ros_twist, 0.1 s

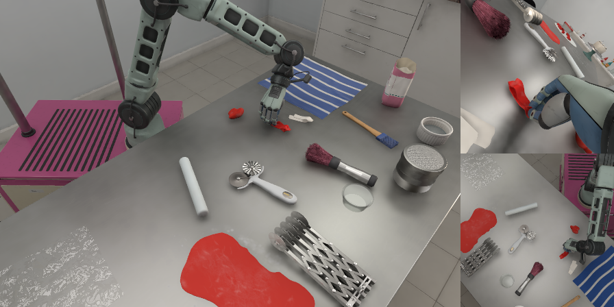R 763 -263 12, -1 -3 -100, -45 -89 3, 0, tips 14 35 102, 18 46 104, 3 48 104, -11 47 102, -24 48 92. Camera 626 -1106 697, -1 71 -71, 100 1 0

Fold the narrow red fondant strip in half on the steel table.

twist: {linear: {x: -0.003, y: -0.007, z: 0.000}, angular: {x: 0.00, y: 0.00, z: 0.00}}
gripper: {position: 0.000}
thumb: {thumb_x: -0.010, thumb_y: -0.061, thumb_z: 0.027}
index: {index_x: 0.000, index_y: 0.025, index_z: 0.012}
middle: {middle_x: 0.000, middle_y: 0.019, middle_z: 0.014}
ring: {ring_x: 0.000, ring_y: 0.000, ring_z: 0.000}
little: {little_x: -0.003, little_y: -0.016, little_z: 0.000}
